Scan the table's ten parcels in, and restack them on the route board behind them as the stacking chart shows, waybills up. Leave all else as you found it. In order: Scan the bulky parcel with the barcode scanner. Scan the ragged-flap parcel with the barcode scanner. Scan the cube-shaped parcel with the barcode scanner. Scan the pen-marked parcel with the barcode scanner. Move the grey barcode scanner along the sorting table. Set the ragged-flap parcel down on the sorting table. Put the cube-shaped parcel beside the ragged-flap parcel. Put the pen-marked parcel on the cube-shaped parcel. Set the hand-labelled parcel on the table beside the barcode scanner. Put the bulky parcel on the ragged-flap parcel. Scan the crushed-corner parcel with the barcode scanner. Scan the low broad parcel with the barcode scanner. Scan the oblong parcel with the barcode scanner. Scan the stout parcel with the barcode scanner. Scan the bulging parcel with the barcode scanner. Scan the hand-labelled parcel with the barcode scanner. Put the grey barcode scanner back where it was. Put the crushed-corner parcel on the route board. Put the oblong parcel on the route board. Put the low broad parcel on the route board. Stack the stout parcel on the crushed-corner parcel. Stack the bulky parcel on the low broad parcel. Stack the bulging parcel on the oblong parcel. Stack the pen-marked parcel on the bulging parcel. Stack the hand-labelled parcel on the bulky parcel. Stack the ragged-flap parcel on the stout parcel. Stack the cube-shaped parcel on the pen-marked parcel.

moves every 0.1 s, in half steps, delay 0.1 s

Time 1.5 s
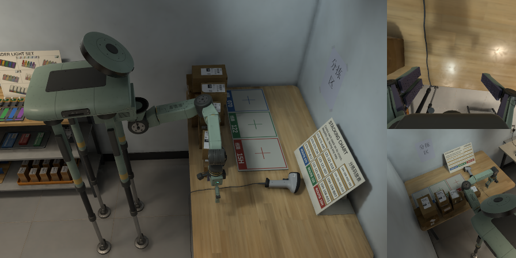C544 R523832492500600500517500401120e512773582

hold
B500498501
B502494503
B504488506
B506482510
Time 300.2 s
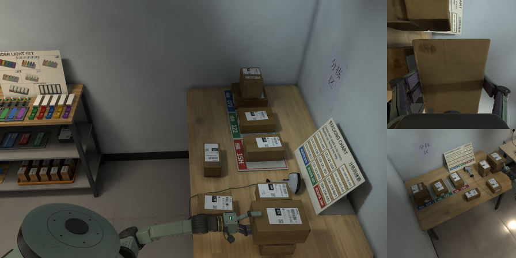C544 R565809437600502507502400500108e426853441

R498396501
R498396501
R500394500e527424543
R500400500e522426536
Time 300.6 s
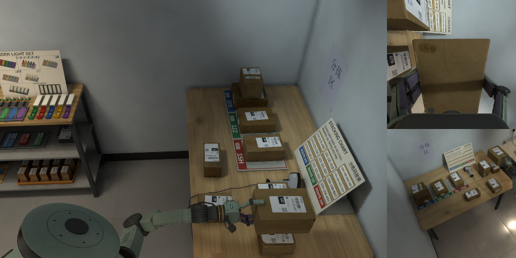C544 R565787437600501507501400501108e433839451

R498418501e520446522
R498442501e515468511
R500468500e509486505
Re504500500
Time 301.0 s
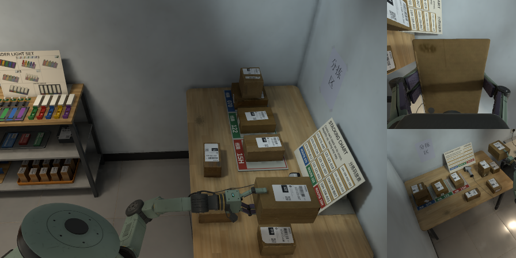C544 R565770437600501507501400500108e437825457

hold
hold
hold
B501502499
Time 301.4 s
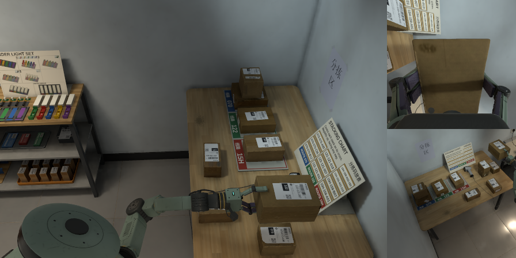C544 R565769437600500507500400500108e437824458

B503504498
R498498501500500496500 B505507497
B507509496
B508512495
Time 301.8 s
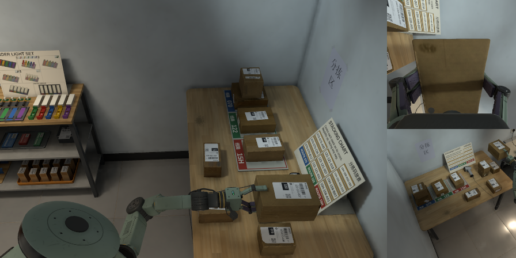C544 R565769439600500506500400500108e437824461

B510515493
B512518492
B514520491
B516522490
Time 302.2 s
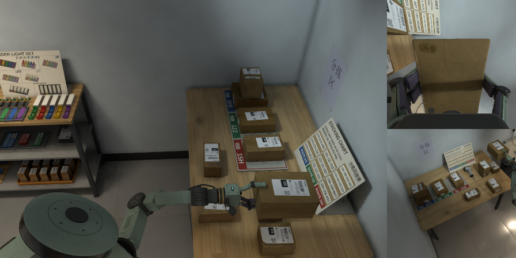C544 R565769443600500504500400500108e437824466

B518524489
B519527488
B520529487
B522532485
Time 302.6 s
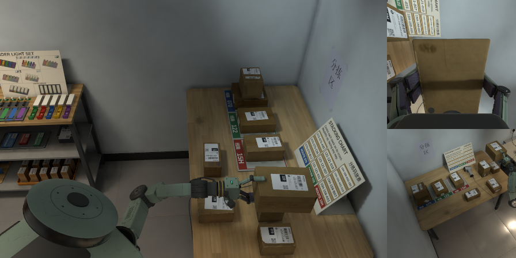C544 R565769450600500501500400500108e438824477

B523533485
B525535484
B527536483
B527537483
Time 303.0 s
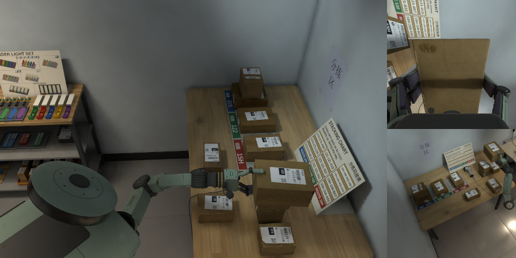C544 R565769461600500495500400500108e441824496

B529540481
B529541481
B529541481
B530542481
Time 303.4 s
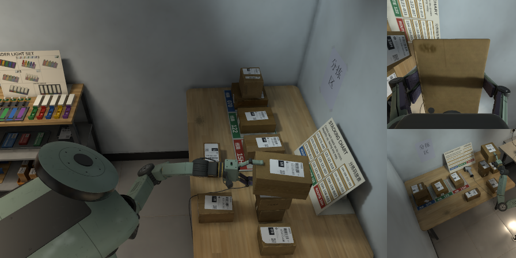C544 R567769472599500489500400500108e444824514

B531543480
B532544480
B532545479
B532545479
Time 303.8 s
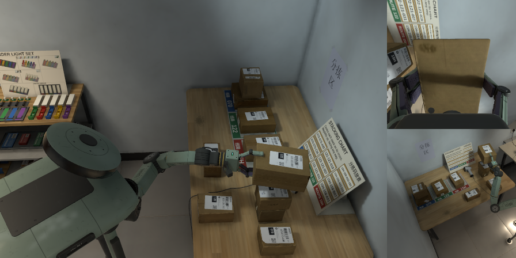C544 R569769484599500483500400500108e449824534

B532545480
B532545480
B532545479
B533545479
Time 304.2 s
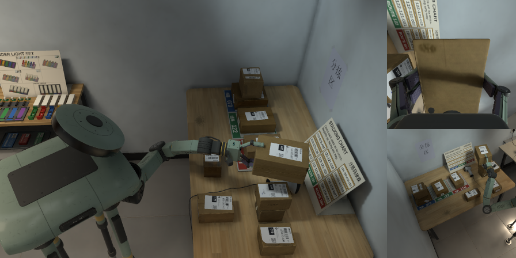C544 R571769495598500478500400500108e454824549

B533545479
B531543480
B530543480
B530542481
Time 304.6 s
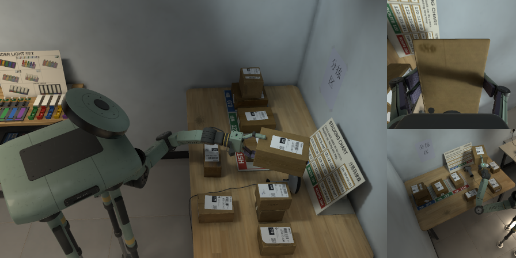C544 R575769508596500471500400500108e463824572

B530541481
B529540482
B527538482
B526537483
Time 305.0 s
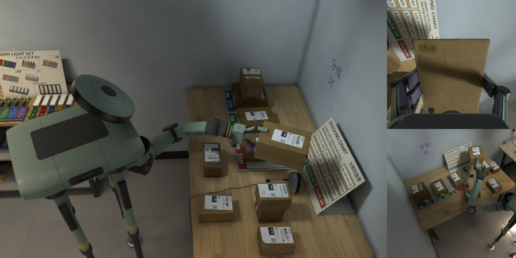C544 R579769517594500467500400500108e468824585

B525535484
B523532485
B521530486
B520529487
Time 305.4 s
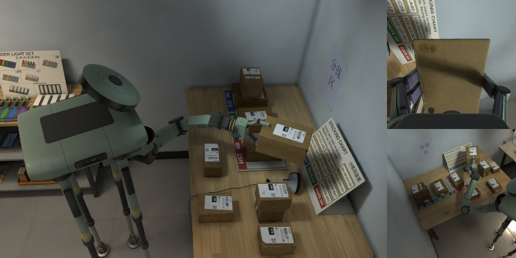C544 R583769526592500462500400500108e476824600

B519527488
B518525489
B516522490
B514520491
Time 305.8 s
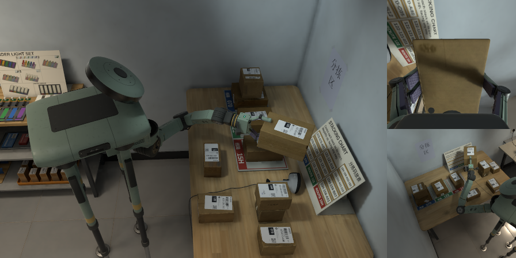C544 R586769533591500459500400500108e482824611

B512517492
B510515493
B508512494
B506509496
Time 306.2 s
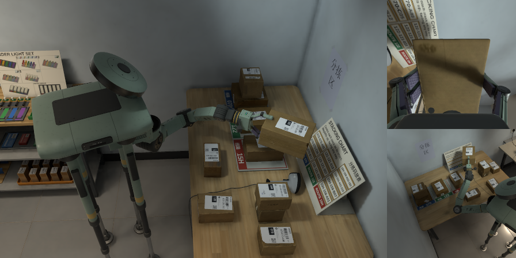C544 R588769537590500456500400500108e487824619

B505506497
B503504498
hold
hold
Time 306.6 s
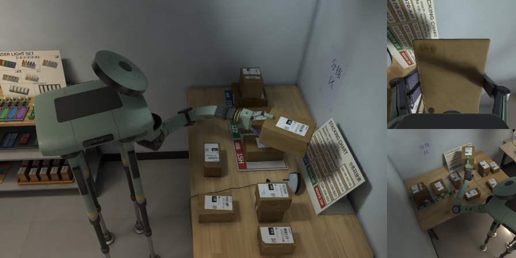C544 R588769538590500456500400500108e488824620

hold
hold
R493510525498496496500
R485522552498492496500
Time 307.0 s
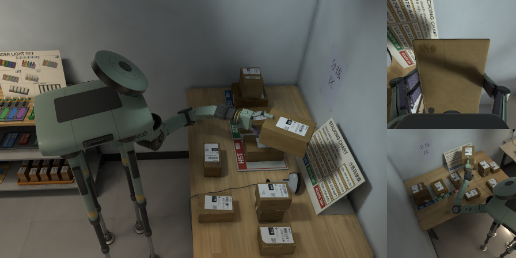C544 R588769538590500456500400500108e488824620

R478534577498488496500
R474540592498486496500
R473544599498484496500
R473546601499484498500
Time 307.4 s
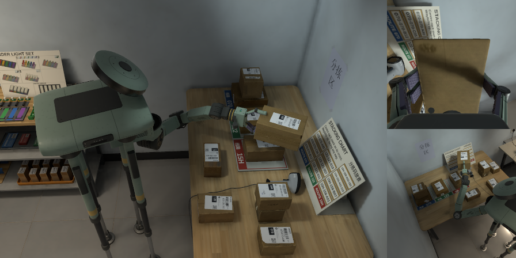C544 R583777556594499465499400500108e475833623

R473544599499484498500
R472544601499484498500
R473546599498484496500
R474544596498484496500
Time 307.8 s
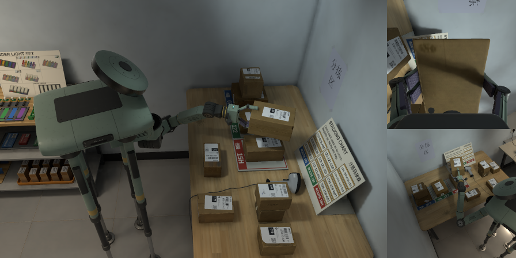C544 R578788577597499476499400500108e456842623

R473544599501484497500
R473544599501484497500e424512489
R472546603499484498500e427510488
R474544596499486498500e440514482
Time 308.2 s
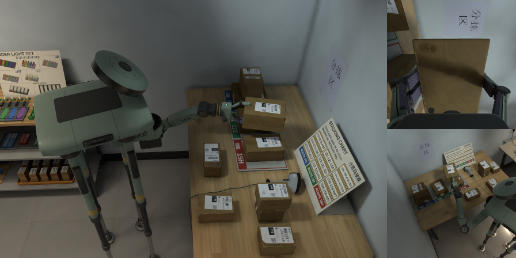C544 R572798599599498487498400499108e438848620

R472544597499484498500e443514479
R472544597498484496500e450510480
R473544599500484496500e454504483
R475542593501484497500e460498489
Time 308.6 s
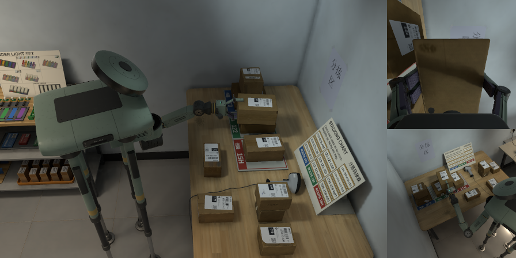C544 R566808620600498498498400500108e425850617

R478534577499486498500e472498490
R484524555499490498500e482500494
R490512528e491502495
Re498502496
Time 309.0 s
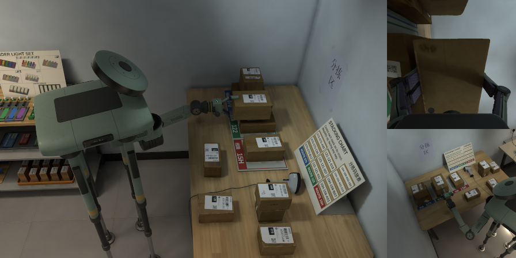C544 R562816635600499507499400499108e418849616

R500494500
R500496500
R500500500
R504514498502500495500
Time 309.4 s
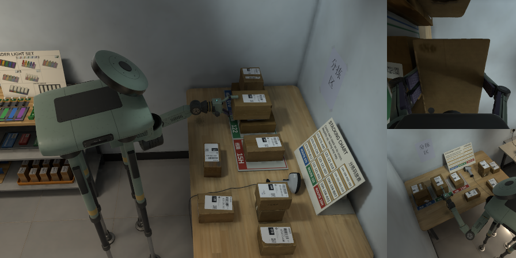C544 R562816636600499507499400499108e418849616

R508528499501498493500
R509532501
R504524500
R502516499
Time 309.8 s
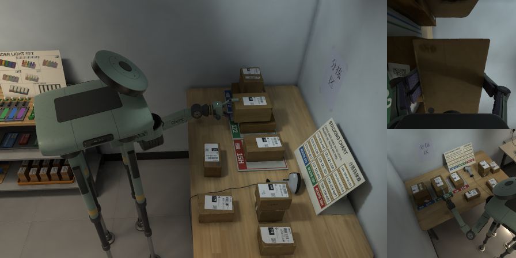C544 R563822636600497508497400499108e418852613

R500510500
R500504500
R499500498
hold
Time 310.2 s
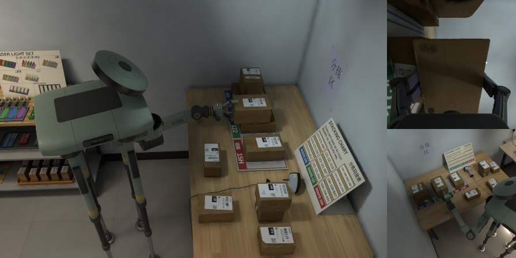C544 R563824636600497508497400499108e417851613

hold
R502496499500500496500
hold
R499498498500500500512
hold
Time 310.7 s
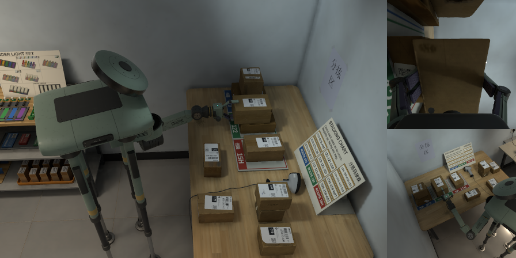C544 R564825636600497508497400499108e418852613

hold
hold
hold
hold
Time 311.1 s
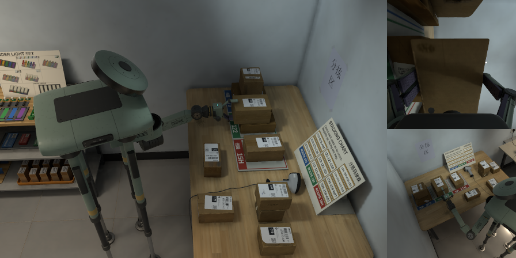C544 R563824636600497508497400499120e417852613

R494502501500502500500
R482502499499504503500
R471500497498504505500e465470510
R465498495498504505500e459468507
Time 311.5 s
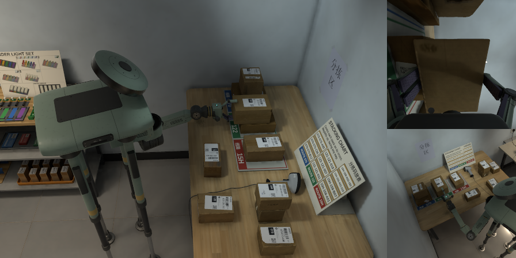C544 R561824636600498507498400499120e413848614

R464500498499504503500e458468503
R464500498e461470499
R473500498
R488498498
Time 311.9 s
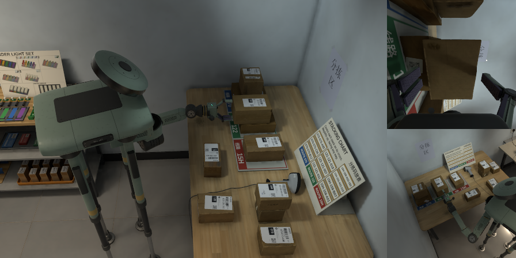C544 R553824635600500505500400500120e405842614

hold
R500500500
hold
hold
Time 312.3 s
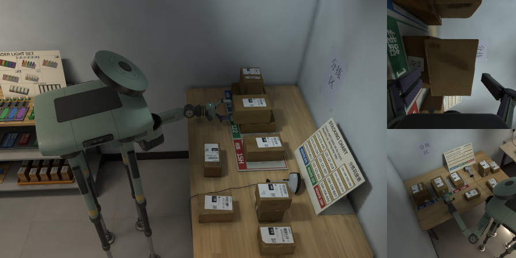C544 R552824635600500505500400500120e404842614

hold
hold
R499500498
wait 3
R508478499
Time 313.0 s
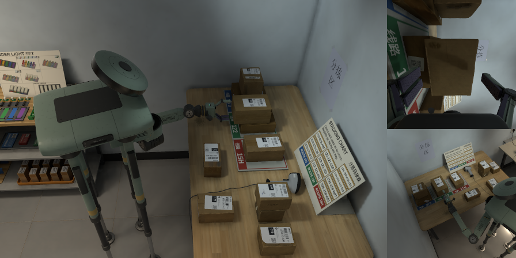C544 R552824635600500505500400500120e404842614

R515458500
R522462501
R527476502
R529492501
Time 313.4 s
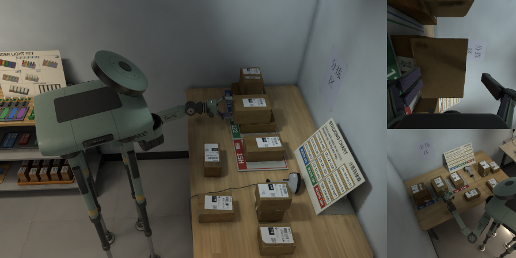C544 R555818635600500504500400500120e408843616

R529498503
R531500502
R531500502
R531500502500500500500
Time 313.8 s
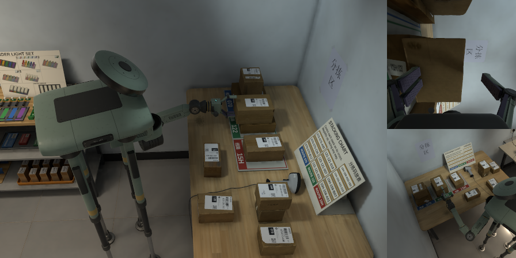C544 R561817635600500504500400500120e415844618

R529500501
R517500499
hold
hold
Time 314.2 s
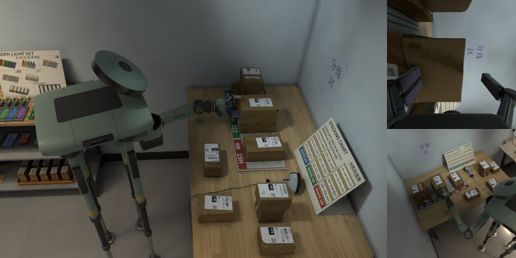C544 R567817635600501504501400500120e421845619

R475494498
R450490491499500503495
R441490473497504514500
R446496449494508527500
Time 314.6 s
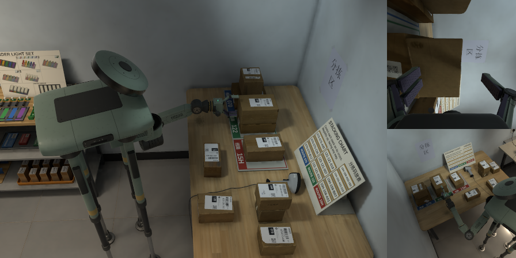C544 R562816635600501505501400500119e416845618

R458502437492508532500
R469506433492508536500
R475508432490510537500
R475508432490510537500
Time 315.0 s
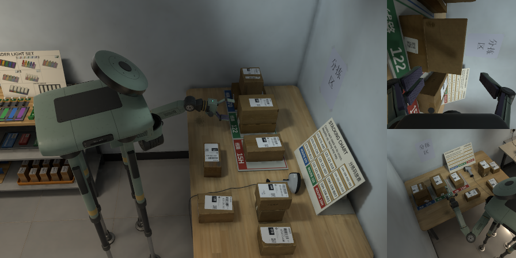C544 R552816623597523499523403505115e409836620

R474508433492510536500
R474508433492510536500
R475508432490510537500
R474508433490510537500
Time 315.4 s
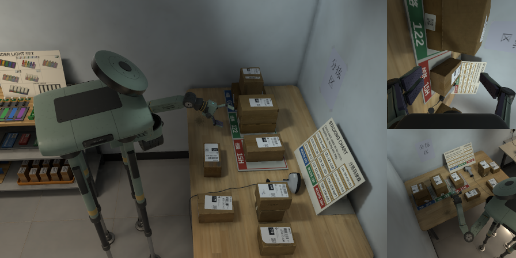C544 R546818608587548491548413509115e409821627

R474508433492510536500
R473506431492510536500
R474506433490510537500
R474506435490510537500
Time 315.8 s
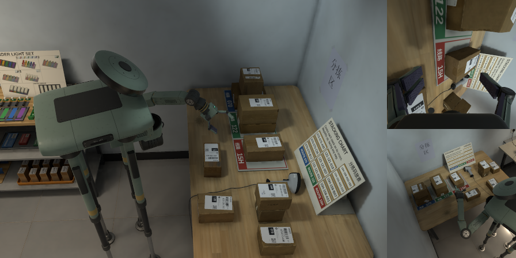C544 R539819592568571480573433510115e418802634

R474506435491510534500
R473506431492510536500
R472508434490510537500
R472506434490510537500
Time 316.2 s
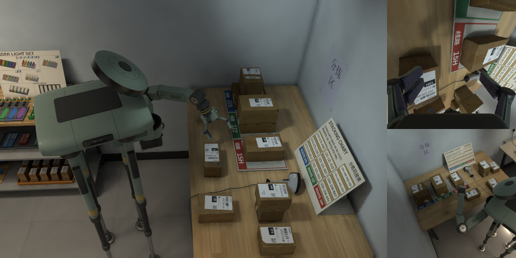C544 R534820579548583472587452509115e427794636

R472506436491510534500
R474506433492510536500
R472506436490510537500
R473504437491508534500
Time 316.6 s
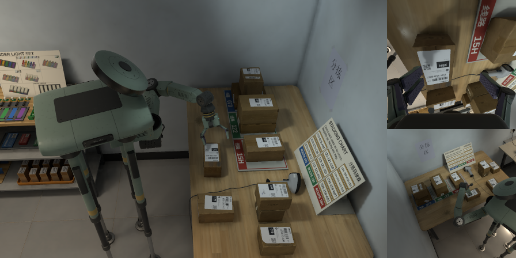C544 R528822565523591464597478505115e441786637

R479504450492506527500
R484502463493506520500
R492502482
hold
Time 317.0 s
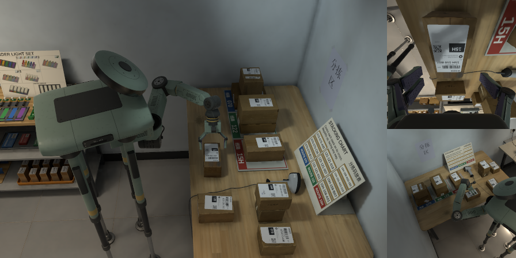C544 R523823554501591458600499500115e454782636

R500500500500500500500
hold
R500504500
R500526500
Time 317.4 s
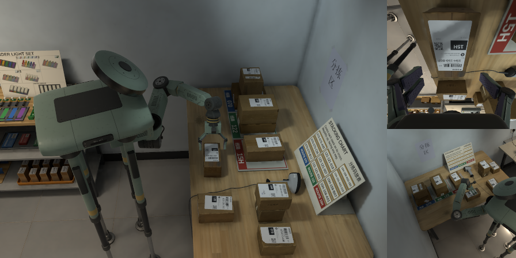C544 R523823553500591458600500500115e454782636

R501550502
R501558502e494518502
R500552500e498516501
R500542500
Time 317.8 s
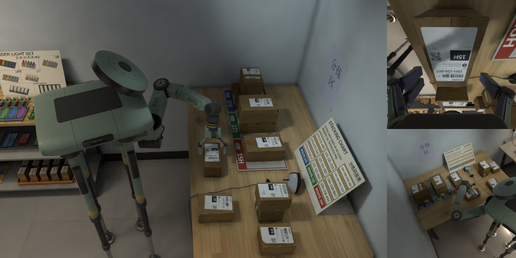C544 R523833553500591458600500500115e454786636

R500538500
R501536502
R498532501
R498520501
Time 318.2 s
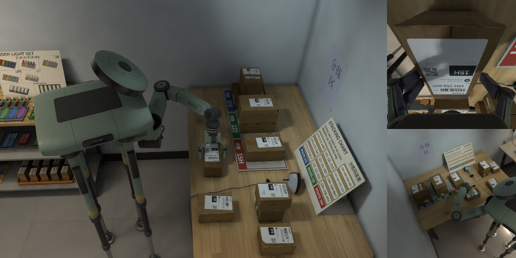C544 R523841554500591458600500500115e454790637

hold
hold
R500498500500500500477
hold
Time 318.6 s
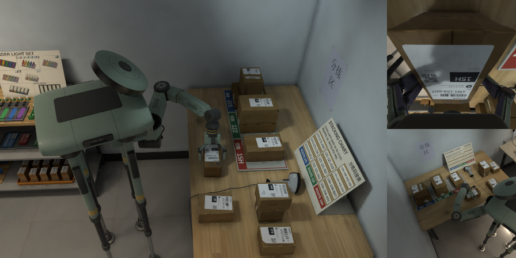C544 R523843554500591458600500500115e453791637

R500500500
hold
hold
R500500500500500500495
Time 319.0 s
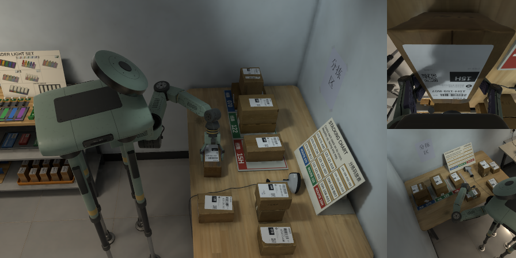C544 R523843554500591458600500500095e453791637

hold
hold
R500484500
R502466499
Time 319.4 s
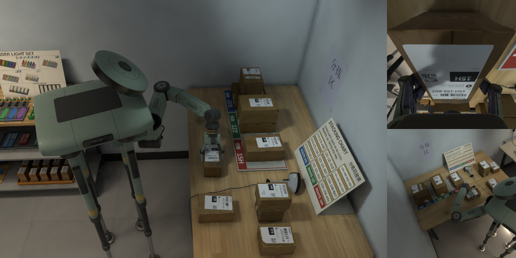C544 R523842554500591458600500500095e453791637

R507444501500496500500
R513430505500490500500
R527432508500478500500
R540442511500468500500
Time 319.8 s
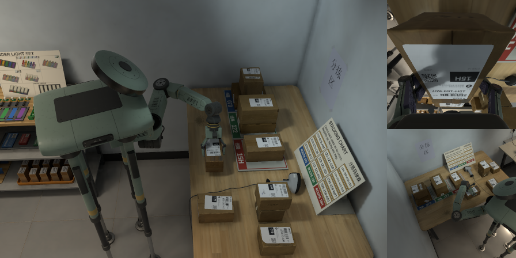C544 R525830554502591458600500505095e454786636

R547450513500466500500
R548452514500464500500
R548452514499464498500
R549452514499464498500
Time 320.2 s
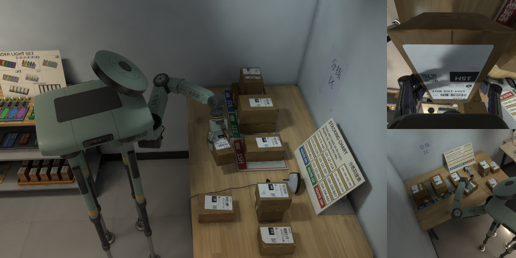C544 R535819557513591460595501532095e455777635

R549458514500464500500
R552462515500464500500
R555470516499464498500
R558478519499464498500
